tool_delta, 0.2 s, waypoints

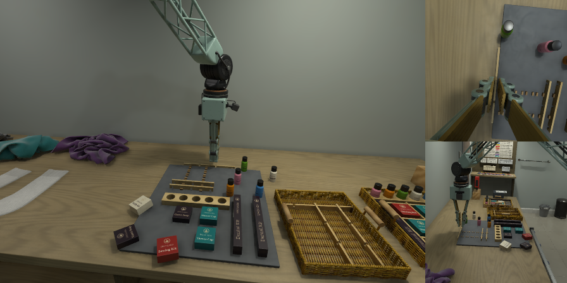R 13 382 765, 0 100 0, -15 0 -99, 10. Base. Camera 442, 1 39 92, 100 -2 0

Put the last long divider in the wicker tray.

R500500500500500495500 B500500500
